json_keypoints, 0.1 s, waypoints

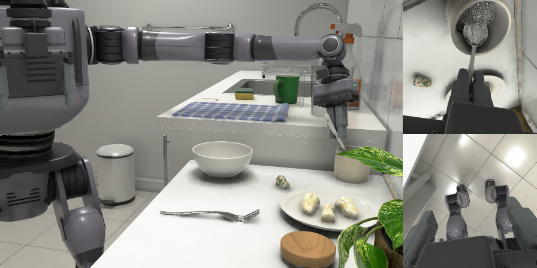R 404 2 232, 0 0 -100, 0 -100 0, 94. L 505 644 119, 34 -17 -93, 92 26 29, 8. Camera 1138 -107 349, -83 50 -24, 51 86 1
{"right": {"points": [403.5, 1.9, 352.3, 403.6, 58.9, 232.3, 403.6, -55.1, 232.3]}, "left": {"points": [464.5, 664.0, 229.6, 518.5, 647.9, 122.8, 492.3, 640.5, 114.4]}}

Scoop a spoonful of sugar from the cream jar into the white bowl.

{"right": {"points": [403.7, 1.8, 352.2, 403.7, 58.9, 232.3, 403.7, -55.1, 232.2]}, "left": {"points": [490.9, 642.7, 228.3, 528.1, 643.8, 113.7, 509.0, 638.4, 109.3]}}
